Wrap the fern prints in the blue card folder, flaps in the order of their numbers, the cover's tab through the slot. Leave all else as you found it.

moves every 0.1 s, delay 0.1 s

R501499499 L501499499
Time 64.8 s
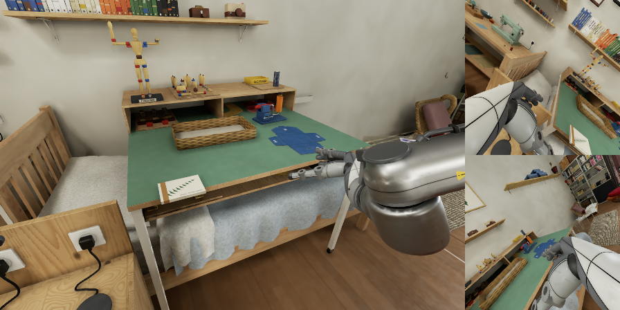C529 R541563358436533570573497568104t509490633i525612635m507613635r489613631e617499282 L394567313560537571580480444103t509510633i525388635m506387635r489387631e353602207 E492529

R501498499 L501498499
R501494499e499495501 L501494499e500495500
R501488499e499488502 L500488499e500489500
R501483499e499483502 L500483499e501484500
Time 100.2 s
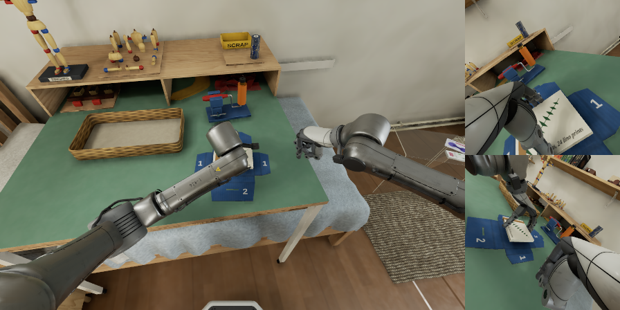C549 R553634368491599510434486574000t522547587i519551634m506548580r489544571e633590278 L497647380507600503500503400100t509508633i525393635m507392635r489392632e427624299 E500549

Lt500478504
Lt500478504r500503501
Lt500477504
R498498499 Lt500477504
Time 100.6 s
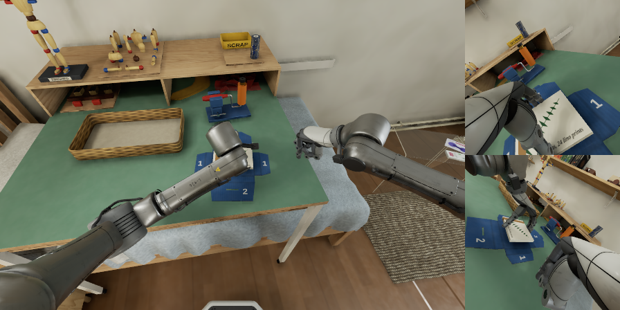C549 R553634368490599510434486574000t522547587i519551634m506548580r489544571e633590278 L497647380507600503500503400100t509509633i525393635m507392635r489392632e427624299 E500549

R498499499500499500500 L498498499t500477504r500502500
R498499499 Lt500478504
Lt500478504
Lt500478504
Lt500477504r500503501
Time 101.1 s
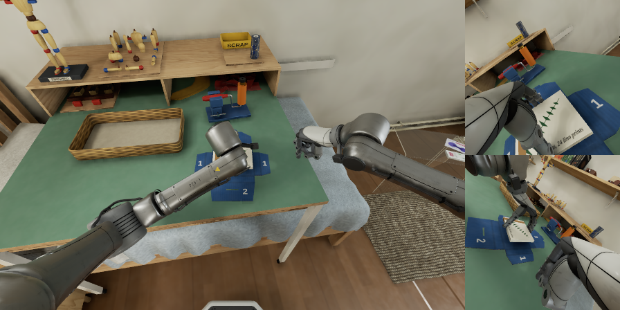C549 R552634368490599510433486573000t522547587i519551634m506548580r489544571e633590279 L497647380507600503500503400100t509509633i525393635m507392635r489392632e427624299 E500549

R497502499501496501500 L499500499t500477504
R493506500502490503500 L499502499t500477504
R491509501503487504500 L499504499t500477504r500502500
R490510501503486505500 L500504499t500478504
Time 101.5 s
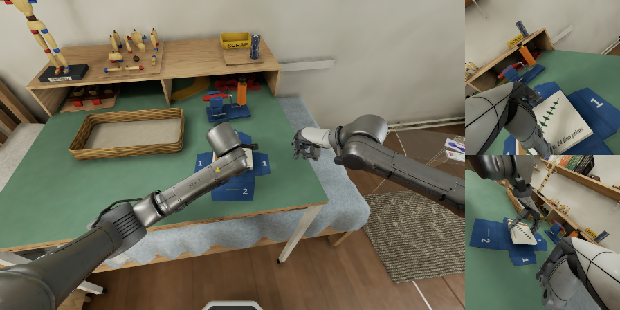C549 R550636368486599510427483566000t522547587i519551634m506548580r489544571e633589279 L497648380507600503500503400100t509508633i525393635m507392635r489392632e426624299 E500549

R490509501503485506500 L500504499t500478504m500507500
R491509502503485505500 L499504499t500478504
R491509502503485505500 L499504499t500477504r499503501
R490509501502485505500 L499503499t500477504
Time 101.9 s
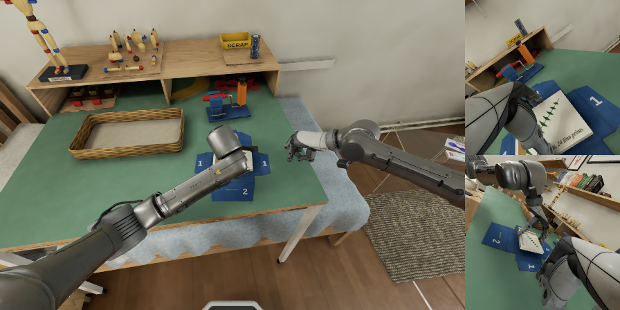C549 R546641369476597511416474547000t522547587i519551634m506548580r489544571e632587283 L497650380507600503500503400100t509509633i525393635m507392635r489392632e427624298 E500549

R490509501502486505500 L499503499t500477504
R490510501503486505500 L499504499t500477504r500502500
R490509502503485505500 L499504498t500477504
R490509502503485505500 L499503498t500477504
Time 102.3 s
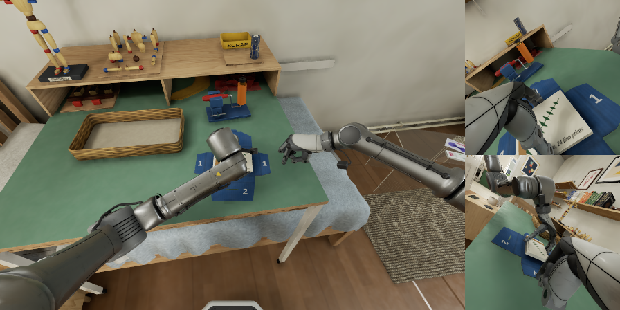C549 R542645370467594508410466527000t522547587i519551634m506548580r489544571e627590288 L497653380507600503500503400100t509509633i525393635m507392635r488392632e427625297 E500549

R491509501502486505500 L499503499t500478504r500503500
R494510500501489506500 L499504499t500478504
R495510500501491507500 L499504499t500477504
R495510499501491506500 L500503499t500478504r500504501
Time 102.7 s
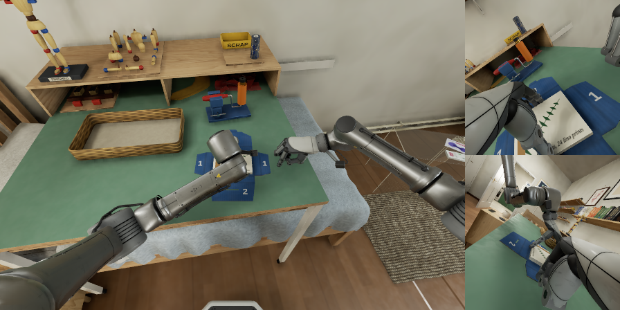C549 R539650371457590504410457509000t522547587i519551634m506548580r489544571e619597292 L497654379507600503500503400100t509509633i525393635m507392635r488392631e427626296 E500549

R495509500501493505500 L499506499t500478504
R496508500500495503500 L499509499t500478504
R497505500 L499509498t500477504i499512502r500503501
R498502500500500501500 Lt500477504m500506500
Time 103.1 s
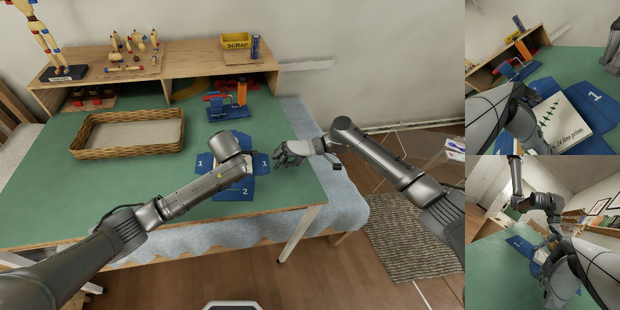C549 R537654371450587500413450500000t522547587i519551634m506548580r489544571e613602295 L497655380507600503500503400101t509510633i525393635m507393635r488392631e427626297 E500549

R500500499500500500500 Lt500477504
L499508499t500477504r500503501
R499499500 Lt500477504
Lt500477504r500502500
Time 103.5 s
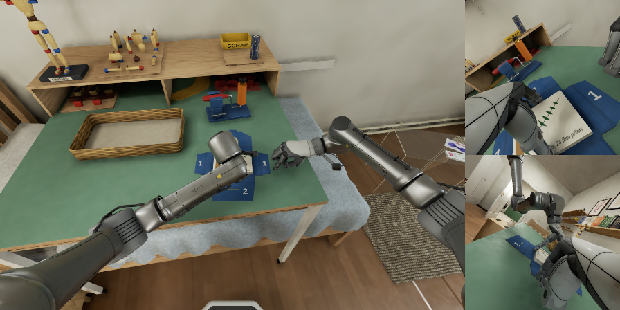C549 R537654371450587500413450500000t522547587i519551634m506548580r489544571e612603296 L497655380507600503500503400101t509510633i525393635m507392634r488392632e427626297 E500549

Lt500477504
R500500501 Lt500477504
Lt500477504r500503501
Lt500477504
Lt500477504
Lt501477504r500502500
R499500500 Lt501477504
R499505500e497500503 Lt501476504
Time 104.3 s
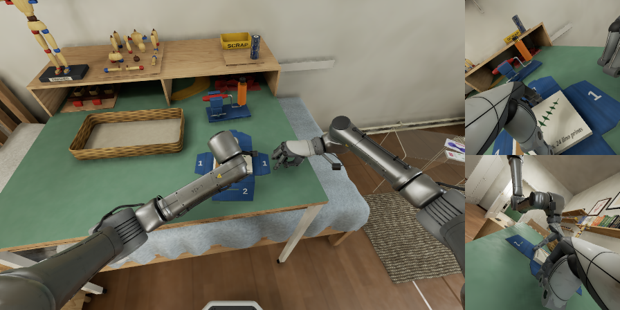C549 R537654372450587500413450500000t522547587i519551634m506548580r489544571e612603296 L497655380507600503500503400101t509510633i525393635m507392634r488392632e427626297 E500549

R497508499e496501503 Lt501477504r500503501
R494505499 Lt501477504
R492501499 Lt501477504m499506501
R491500500 Lt501476504r500502500
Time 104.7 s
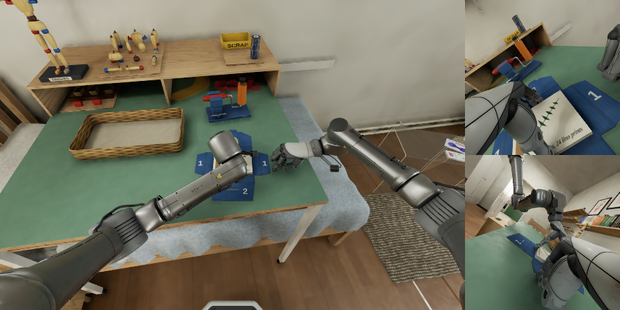C549 R536657372450587500413450500000t522547587i519551634m506548580r489544571e611603297 L497655380507600503500503400101t509510633i525393635m507392634r488392632e427626297 E500549

R491500500500500501500i499501500 Lt501476504
R495499500500500503500 Lt501477504
R498498499500500506500i499503501 Lt501477504
R499497499500500507500i499503501 Lt501477504r500503501
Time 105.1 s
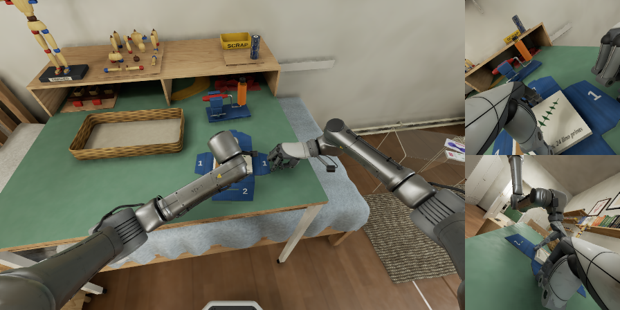C549 R533656372449586500414449500000t522547587i519547633m506548580r489544571e609604297 L497656380507600503500503400101t509510633i525393635m506392635r488392632e427626297 E500549

R499495499500500507500i499504501 Lt500477504
R498492500500500506500i499505502 Lt500477504
R496491500500500505500i498508503 Lt500476504r500502500
R494491500i498509503 Lt500476504
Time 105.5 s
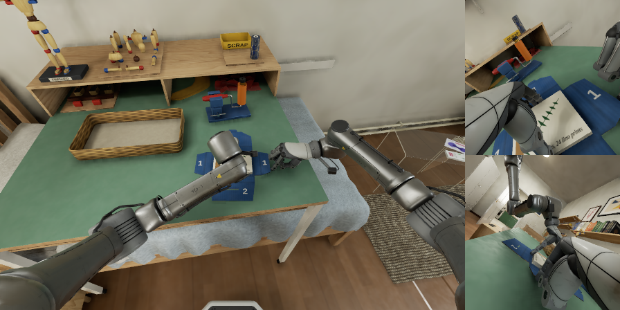C549 R533654372440580499420440500000t522547587i519547633m506548580r489544571e608606296 L497655380507600503500503400101t509510633i525393635m506392635r488392632e427626297 E500549

R493491500i498508503 Lt500476504
R492492499i498510503 Lt500476504
R492494499 Lt500476504r500503500
R494496499i498512504 Lt500476504
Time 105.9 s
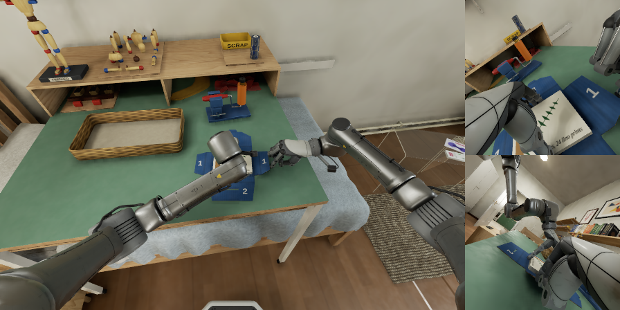C549 R531651372439579500421439500000t522547587i520545632m506548580r489544571e608606296 L497656380507600503500503400101t509510633i525393635m506392635r488392632e427626297 E500549

Lt500476504
Ri497513505 Lt500476504r501504501
Lt500476504m500507500
Ri498511504 Lt500476504
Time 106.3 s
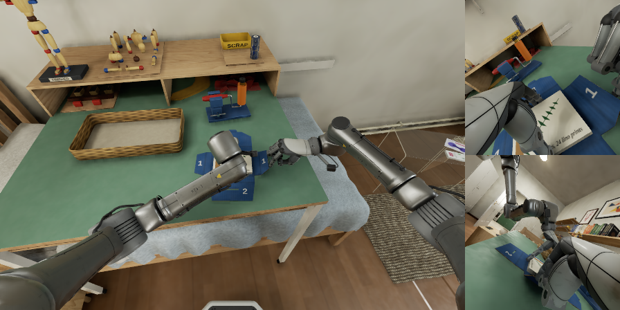C549 R530650372439579500421439500000t522547587i519548633m506548580r489544571e609606296 L497656380507600503500503400101t509510633i525393635m506392635r488392631e427626297 E500549

Ri498508502 Lt500476504r500503501
Ri499507502 Lt500476504
Ri500499500 Lt500476504r500502500
Ri501495499 Lt500476504
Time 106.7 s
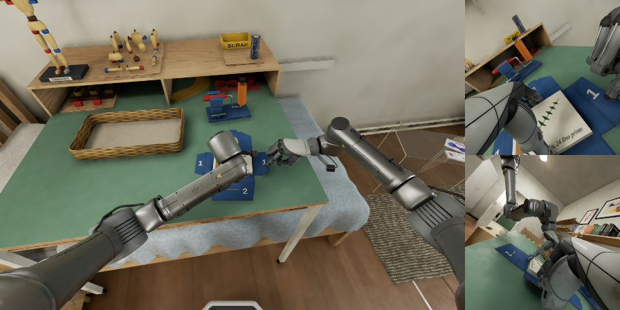C549 R530650371438579499421438500000t522547587i517558636m506548580r489544571e609606296 L497656380507600503500503400101t509510633i525393635m506392635r488392632e427626297 E500549

R502500500i501493498 Lt500476504
R510501500500500499500 Lt500476504r500503501
R516503500500500498500 Lt500476504
R513509499500500496500e503495502 Lt500476504i500511502
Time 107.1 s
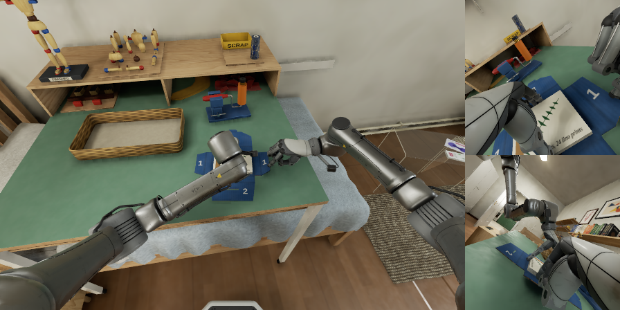C549 R531650372439579500421439500000t522547587i519552635m506548580r489544571e609606296 L497656380507600503500503400101t509510633i525393635m506392635r488392631e427626297 E500549

R506514499500500496500 Lt500476504r500502500
R498510500 Lt500476504
R491504500 Lt500476504
R488497500500500503500 Lt500476504r500503501
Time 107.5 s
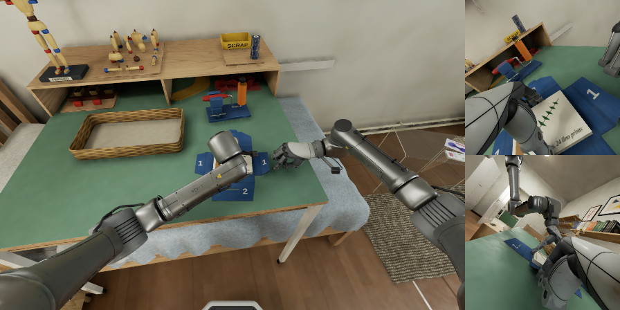C549 R535655371442582500418442500000t522547587i519551634m506548580r489544571e609606296 L497656380507600503500503400101t509510633i525393635m506392635r488392632e427626297 E500549

R486491499500500505500 Lt500476504
R484489499500500505500 Lt500476504
R482488500500500504500 Lt500476504r500502500
R481488500500500503500 Lt500476504
